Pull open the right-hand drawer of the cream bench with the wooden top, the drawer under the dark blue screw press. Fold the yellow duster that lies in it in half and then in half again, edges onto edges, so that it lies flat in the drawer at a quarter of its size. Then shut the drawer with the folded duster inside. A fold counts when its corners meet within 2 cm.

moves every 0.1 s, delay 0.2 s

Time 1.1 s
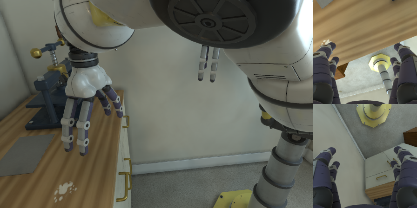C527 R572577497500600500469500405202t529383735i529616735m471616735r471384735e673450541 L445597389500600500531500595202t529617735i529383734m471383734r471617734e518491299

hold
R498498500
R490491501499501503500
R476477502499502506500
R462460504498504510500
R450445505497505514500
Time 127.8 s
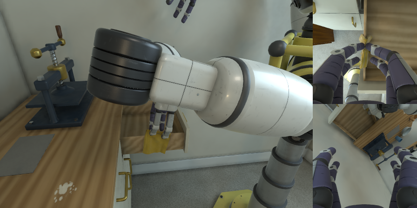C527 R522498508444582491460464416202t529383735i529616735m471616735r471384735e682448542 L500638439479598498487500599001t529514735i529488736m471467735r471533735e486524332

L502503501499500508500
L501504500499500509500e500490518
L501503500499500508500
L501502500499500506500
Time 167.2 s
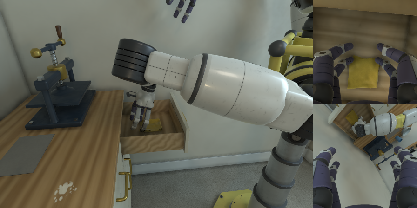C527 R522498508444582491460464416202t529383735i529616735m471616735r471384735e682448542 L467660492468595494481499598082t530554734i529447735m471442735r471554734e484536388

L523503503
L524503503500502500500m500501500
L524503503m500501500
L523503502501501500500m500502500
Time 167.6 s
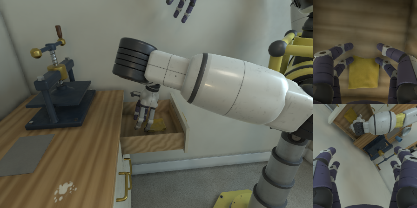C527 R522498508444582491460464416202t529383735i529616735m471616735r471384735e682448542 L477660493468595495483500599082t530554734i529447735m471443735r471554734e485535390

L522502502501501500500
L520503502501501500500
L517503502500501500500m500501501
hold
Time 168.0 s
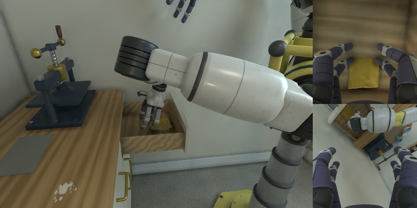C527 R522498508444582491460464416202t529383735i529616735m471616735r471384735e682448542 L485660494467594496485499599082t530554734i529447735m471445735r471554734e486535392

L504503500
hold
hold
L503503500501502500500
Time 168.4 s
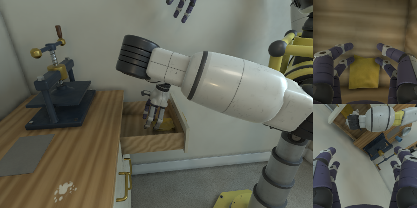C527 R522498508444582491460464416202t529383735i529616735m471616735r471384735e682448542 L488660494467594495486500599082t530554734i529447735m471446735r471554734e486535394

L504502500502505500500
L505502501502506500500m500500499
L505503501502506500500
Lm500499500
L502502500
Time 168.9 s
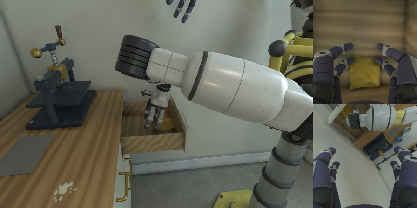C527 R522498508444582491460463416202t529383735i529616735m471616735r471384735e682448542 L489660495467594499493499600082t530554734i529447735m471446734r471554734e485534392

Le500498499
hold
hold
L501495499t500495500i500506500m500506500r500494500
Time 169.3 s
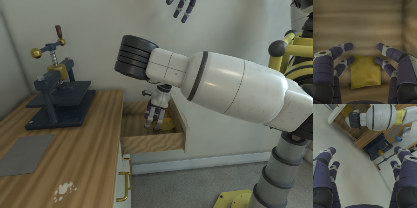C527 R522498508444582491460464416202t529383735i529616735m471616735r471384735e682447542 L489660495467594500495498600082t530554734i529447735m471446734r471554734e486534392

L501487499t500489500i500512500m500512500r500488500
L500480499501504499500t500488500i500512500m500512500r500488500
L500480499501509498500t500488500i500512500m500512500r500488500
L500486498502513497500t500489500i500512500m500512500r500488500
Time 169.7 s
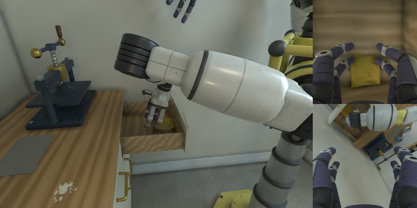C527 R522498508444582491460463416202t529383735i529616735m471616735r471384735e682447542 L490656495468595501497498600062t530544734i529456735m471456734r471545734e485532389

L501494498503515496500t500489500i500512500m500512500r500488500
L500496498503517496500t500489500i500512500m500512500r500488500e494500471
L500495497503517496500t500489500i500512500m500512500r500488500e494502470
L500494497503517496500t500489500i500512500m500512500r500488500e494505470
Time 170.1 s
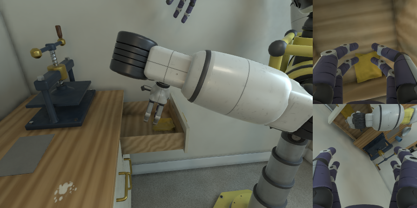C527 R521498508444582491460463416202t529383735i529616735m471616735r471384735e683448542 L490652495472596510515495599038t530532734i529468735m471468735r471532734e483531379

L500495497503517495500t500499500i500502500m500502500r500498500e494508470
L500496498503517495500t500497499i500506498m500506498r500494498e495508472
L500496498503517495500t500499500i500502500m500501500r500499500e496508475
L500496498503517496500t500495499i500506498m500506498r500494498
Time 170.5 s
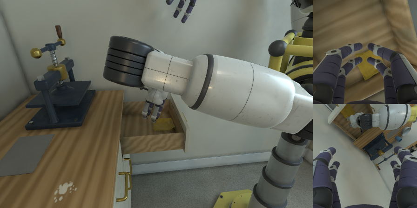C527 R521498508444582491460463416202t529383735i529616735m471616735r471384735e683447542 L491649494483596521543488590019t530523734i529479734m471478734r471522734e481533367

L500496498503517496500t500494499i500508498m500508498r500492498
L500498498503517495500t500497501i500501501m500503501r500497501
L500500498503517495500t500501501i500500501m500499501r500501501
L499502499503516496500t500498499i500504499m500503499r500497499
